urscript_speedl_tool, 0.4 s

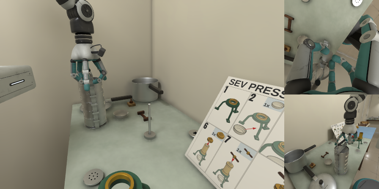R -211 145 565, 0 100 -6, -100 0 4, 18, tips 0 -23 133, 100 -33 138, 5 7 133, -11 16 132, -100 -33 138. Base. Camera 373, -1 33 95, 100 2 0

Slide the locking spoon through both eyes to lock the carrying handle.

speedl(in_tool([0.000, 0.000, 0.000, 0.00, 0.00, 0.00]), a=5)
rq_move(223)
set_thumb([0.000, -0.011, 0.006])
set_index([0.000, 0.000, 0.000])
set_middle([0.002, 0.009, 0.003])
set_ring([-0.004, 0.005, 0.004])
set_little([0.000, 0.000, 0.000])
set_base([0.000, 0.000, 0.000])
